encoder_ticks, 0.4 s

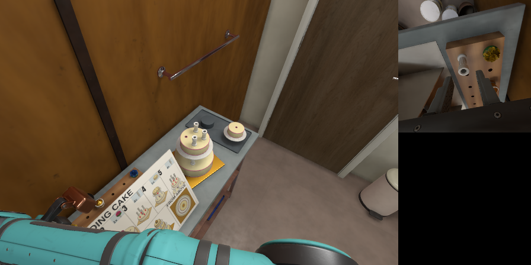R joints -21 17 95 -19 77 117, 753 195 94, 0 -35 -94, 100 0 0, 39. Camera 372 173 763, 35 -59 -72, -83 -56 6
1804,2238,3127,1828,2921,3381,39

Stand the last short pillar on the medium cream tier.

1804,2247,3149,1825,2891,3392,39
